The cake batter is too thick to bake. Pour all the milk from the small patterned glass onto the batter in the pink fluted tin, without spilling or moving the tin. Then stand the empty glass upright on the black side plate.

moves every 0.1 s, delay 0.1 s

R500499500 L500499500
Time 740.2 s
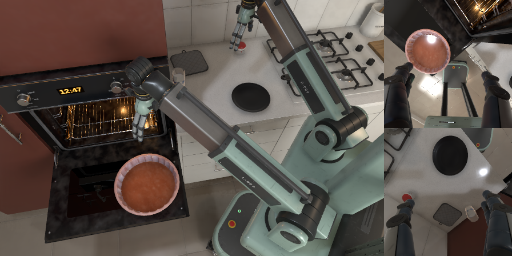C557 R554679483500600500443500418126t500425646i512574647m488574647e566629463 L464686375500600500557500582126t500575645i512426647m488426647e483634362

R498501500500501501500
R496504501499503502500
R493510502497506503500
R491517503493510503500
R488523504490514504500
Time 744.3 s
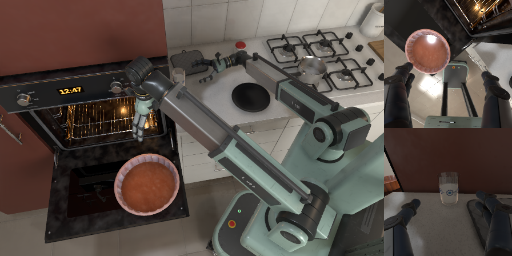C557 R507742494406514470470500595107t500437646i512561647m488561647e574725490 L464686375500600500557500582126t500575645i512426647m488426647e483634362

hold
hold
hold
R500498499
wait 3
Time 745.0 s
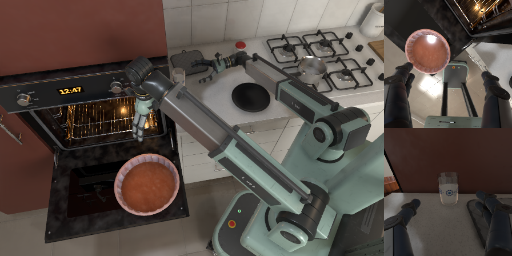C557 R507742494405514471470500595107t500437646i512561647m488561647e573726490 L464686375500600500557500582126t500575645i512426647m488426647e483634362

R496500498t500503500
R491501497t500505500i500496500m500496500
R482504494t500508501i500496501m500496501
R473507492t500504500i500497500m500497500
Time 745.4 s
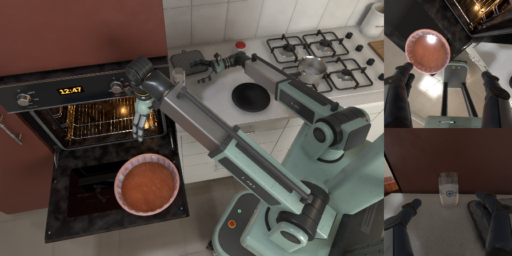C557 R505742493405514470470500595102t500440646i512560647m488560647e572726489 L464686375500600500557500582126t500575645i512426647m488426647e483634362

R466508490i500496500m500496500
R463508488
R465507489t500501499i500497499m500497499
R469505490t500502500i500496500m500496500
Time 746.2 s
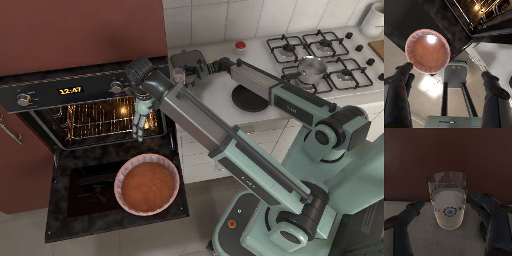C557 R484747487405514470470500595085t500448645i512551647m488551647e554730485 L464686375500600500557500582126t500575645i512426647m488426647e483634362

R496499498t500501500i500496500m500496500
Rt500502500
Rt500503500
Rt500504500i500495500m500495500
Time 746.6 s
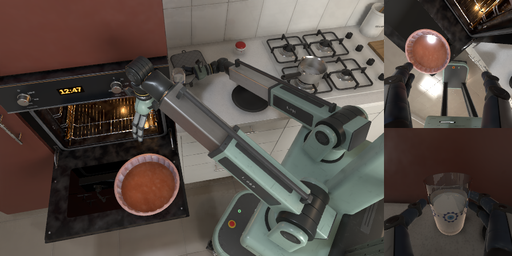C557 R482747486405514470470500595080t500450645i512547647m488547647e552730484 L464686375500600500557500582126t500575645i512426647m488426647e483634362

R500499500t500504500
Ri500495500m500495500
Rt500503500i500495500m500495500
Rt500503500i500495500m500495500
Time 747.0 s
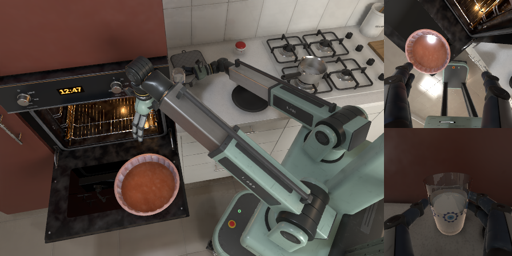C557 R482747486405514470470500595071t500454645i512542647m488542647e552730484 L464686375500600500557500582126t500575645i512426647m488426647e483634362

Rt500504500i500495500m500495500
Rt500505500i500495500m500495500
Rt500505500i500501500m500495500
Rt500505500m500495500
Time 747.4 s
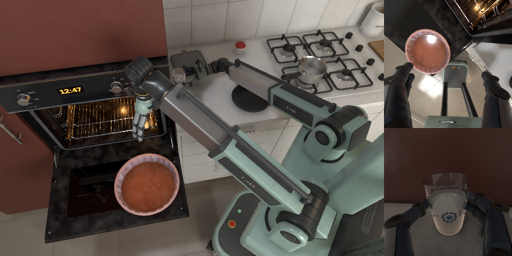C557 R482747486405514471470500595062t500458645i512538647m488538647e552730484 L464686375500600500557500582126t500575645i512426647m488426647e483634362

Rt500501500i500499500m500499500
Rt500511499i500490499m500491499
Rt500523495i500480496m500483496
Rt500531491i500476494m500476494
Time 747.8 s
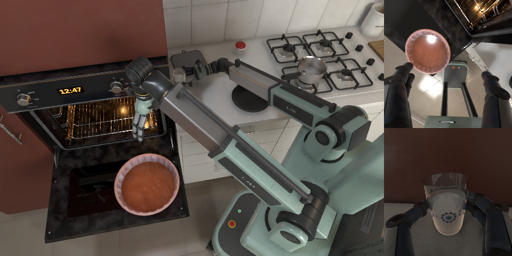C557 R482747486405514470470500595058t500461645i512537647m488536647e552730484 L464686375500600500557500582126t500575645i512426647m488426647e483634362

Ri500478495
Rt500531491i500476495m500475494
hold
Rt500530492
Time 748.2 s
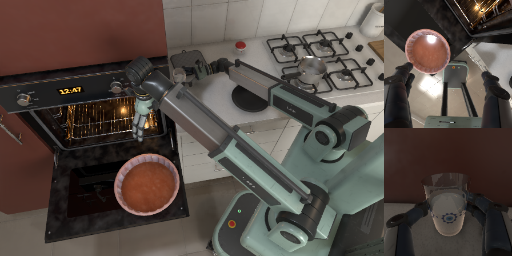C557 R482747486405514470470500595055t500463645i512536646m488535646e552730484 L464686375500600500557500582126t500575645i512426647m488426647e483634362

hold
hold
R501496500
R503492499
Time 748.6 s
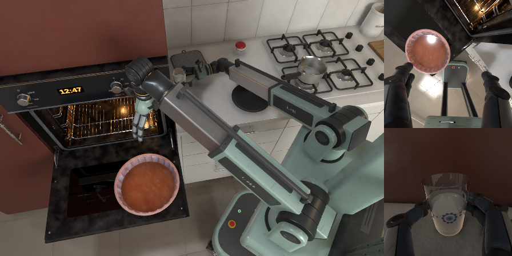C557 R482747486405514471470500595055t500463645i512536646m488535646e552730484 L464686375500600500557500582126t500575645i512426647m488426647e483634362

R507484494
R511479488500499500500
R515477476500498500500
R517479464500497500500
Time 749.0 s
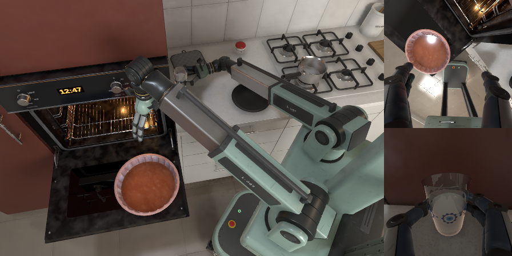C557 R485742484406514470470500595055t500463645i512536646m488535646e554726482 L464686375500600500557500582126t500575645i512426647m488426647e483634362

R519483451500496500500
R519488443500496500500
R518493438500496500500
R517496437500496500500
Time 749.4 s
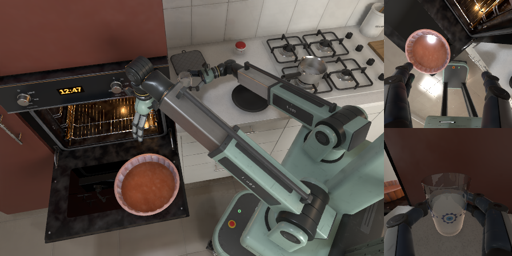C557 R491737467407514466466500594055t500463645i512536646m488535646e560721470 L464686375500600500557500582126t500575645i512426647m488426647e483634362

R516498437500496500500
R514499436500496500500
R513500436500496500500
R512500436500496500500
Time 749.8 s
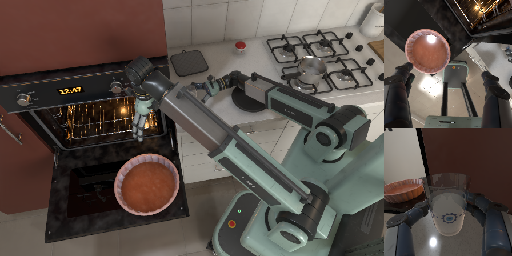C557 R497737444408514462462500592055t500463645i512536646m488535646e566719450 L464686375500600500557500582126t500575645i512426647m488426647e483634362

R509500436500497500500
R506500435500497500500
R499498435500497500500
R492497436500497500500
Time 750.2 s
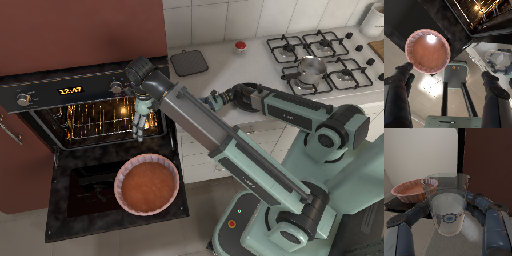C557 R500737421410514459459500591055t500463645i512536646m488535646e570718431 L464686375500600500557500582126t500575645i512426647m488426647e483634362

R482495439
R474495442
R465494447
R458492452
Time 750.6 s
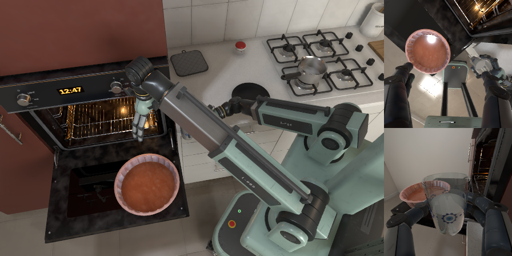C557 R493736399411514457457500590055t500463645i512536646m488535646e567717414 L464686375500600500557500582126t500575645i512426647m488426647e483634362

R453491457
R449492460500501500500
R447493461
R447494462500502500500
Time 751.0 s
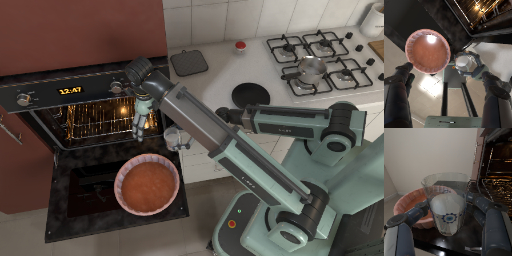C557 R476734384411514458457500590055t500463645i512536646m488535646e554715401 L464686375500600500557500582126t500575645i512426647m488426647e483634362

R447495464500502500500
R449496466500503500500
R454498469500503500500
R460500472500503500500
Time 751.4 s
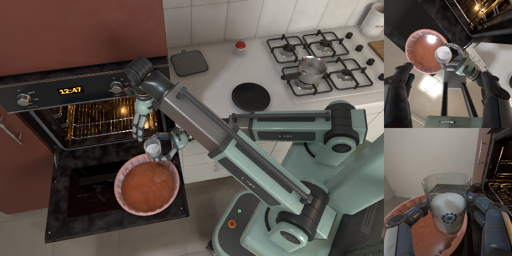C557 R458733371409515460460500591055t500463645i512536646m488535646e538715391 L464686375500600500557500582126t500575645i512426647m488426647e483634362

R468501476
R476502481500502501500
R484501487
R490500492
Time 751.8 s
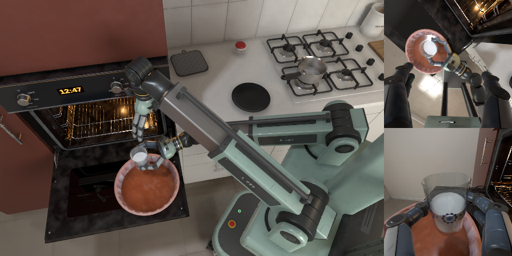C557 R447734362408514462462500593055t500463645i512536646m488535646e527716382 L464686375500600500557500582126t500575645i512426647m488426647e483634362

R495499496500501500500
R498499498
hold
hold
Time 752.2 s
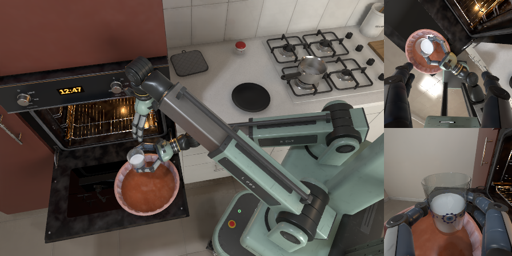C557 R445734360408514464463500593055t500463645i512536646m488535646e524717380 L464686375500600500557500582126t500575645i512426647m488426647e483634362

hold
hold
hold
R501498501
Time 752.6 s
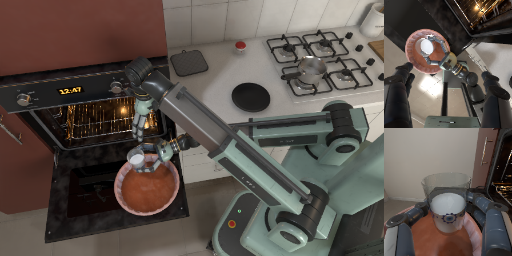C557 R445734360408514464463500593055t500463645i512536646m488535646e524717380 L464686375500600500557500582126t500575645i512426647m488426647e483634362

hold
hold
R501499501
hold
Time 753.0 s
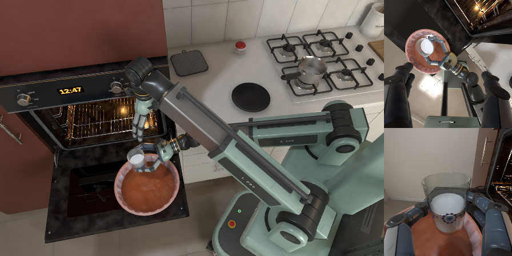C557 R445734361408514464463500593055t500463645i512536646m488535646e524717380 L464686375500600500557500582126t500575645i512426647m488426647e483634362

hold
R501498500507499503500
R500498500515498506500
R500498500525496510500
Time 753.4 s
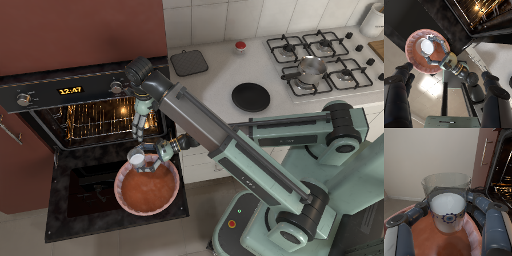C557 R445734361408514464463495593055t500463645i512536646m488535646e524717380 L464686375500600500557500582126t500575645i512426647m488426647e483634362

R500499500531495512500
R501499500534494513500
R501499500534495513500
R501498500531495512500
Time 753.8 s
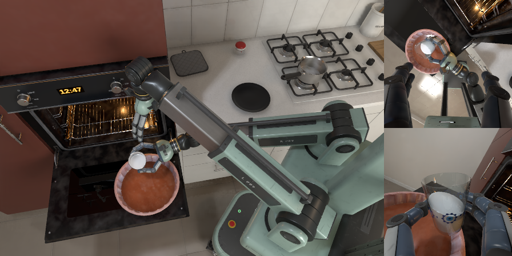C557 R445734361408514463461457581055t500463645i512536646m488535646e524717380 L464686375500600500557500582126t500575645i512426647m488426647e483634362

R500498500527496511500
R500498500523496509500
R500499500520497508500
R501499500518497507500
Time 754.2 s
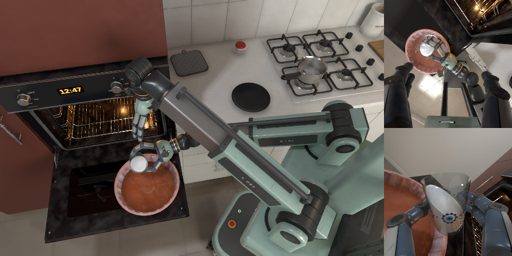C557 R445734361408514463465428560055t500463645i512536646m488535646e524717380 L464686375500600500557500582126t500575645i512426647m488426647e483634362

R501499500516498507500
R501498500516498507500
R501498500516498506500
R501498500516497506500
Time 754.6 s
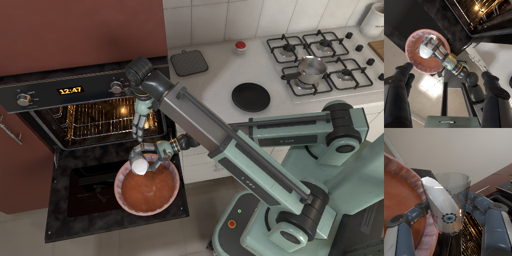C557 R445734361408514464470415543055t500463645i512536646m488535646e524717380 L464686375500600500557500582126t500575645i512426647m488426647e483634362

R500499500516497506500
R500499501515498506500
R500499501515498506500
R501498500515498506500
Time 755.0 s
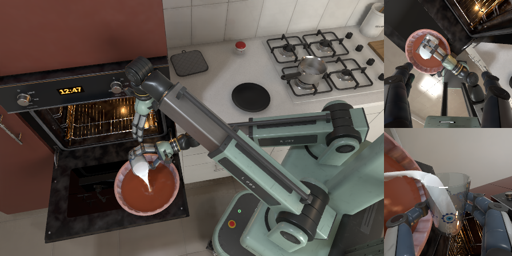C557 R445734361408514463476406524055t500463645i512536646m488535646e524717380 L464686375500600500557500582126t500575645i512426647m488426647e483634362

R501498500516497507500
R501498500516497507500
R500499500516498507500
R500499500517498506500
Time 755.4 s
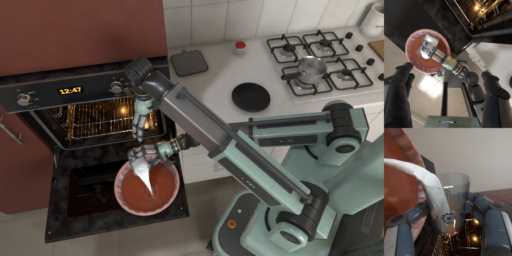C557 R445734361408514463483402505055t500463645i512536646m488535646e524717380 L464686375500600500557500582126t500575645i512426647m488426647e483634362

R500499500518498507500
R501498500519497507500
R501499500520497508500
R501499500520497508500
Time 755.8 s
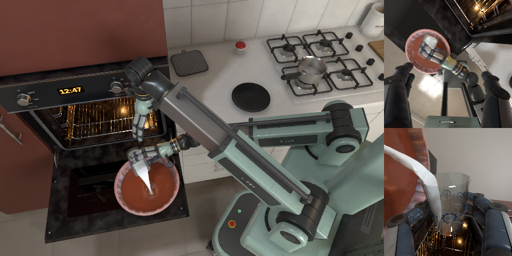C557 R445734361408514464492402482055t500463645i512536646m488535646e524717380 L464686375500600500557500582126t500575645i512426647m488426647e483634362

R500499500519497508500
R500499500517497507500
R500499500515498506500
R501499501510499504500
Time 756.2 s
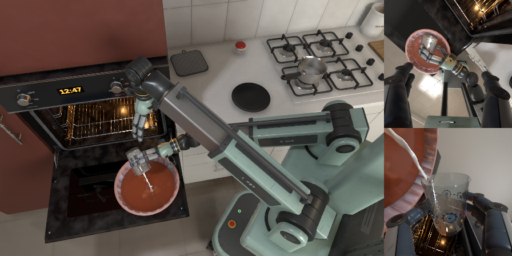C557 R445734361408514463502408460055t500463645i512536646m488535646e524717380 L464686375500600500557500582126t500575645i512426647m488426647e483634362

R501499500506499502500
hold
hold
hold
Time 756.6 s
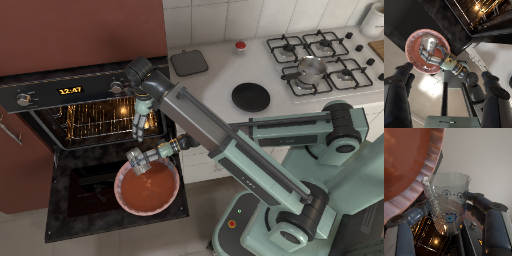C557 R445734361408514463505412454055t500463645i512536646m488535646e524717380 L464686375500600500557500582126t500575645i512426647m488426647e483634362

R500498500490502496500
R500498500478503492500
R501498500462506485500
R501499501450507480500
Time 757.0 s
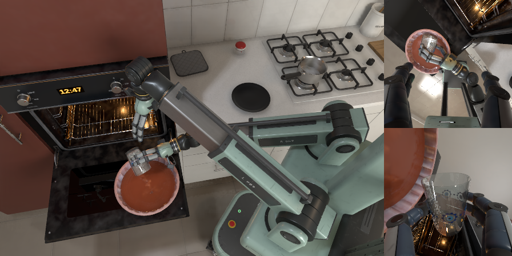C557 R445734361408514463498405468055t500463645i512536646m488535646e524717380 L464686375500600500557500582126t500575645i512426647m488426647e483634362

R501499501442509477500
R500499500440509476500
R500499500439509476500
R500498500439509476500
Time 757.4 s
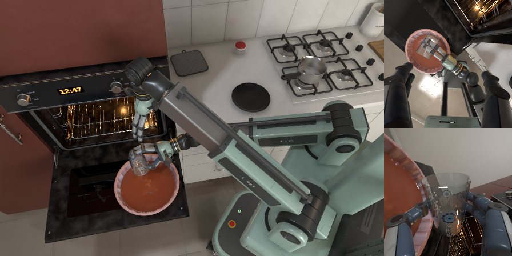C557 R445734361408514463472411537055t500463645i512536646m488535646e524717380 L464686375500600500557500582126t500575645i512426647m488426647e483634362

R500498500438510476500
R501498501441510477500
R502495501453509481500
R505490503467509486500
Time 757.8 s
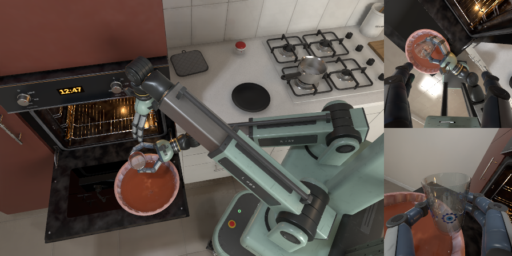C557 R445734361408514464461470587055t500463645i512536646m488535646e524717380 L464686375500600500557500582126t500575645i512426647m488426647e483634362

R509482505479512489500
R514477509486515491500
R518474513493519492500
R520475516497521494500
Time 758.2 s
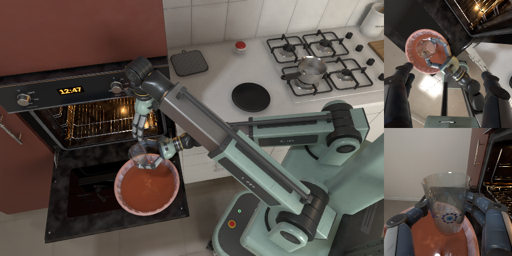C557 R448728363405518474473499596055t500463645i512536646m488535646e529711378 L464686375500600500557500582126t500575645i512426647m488426647e483634362

R521478518500523496500
R522482520501523498500
R523486521501523499500
R524488522501523500500
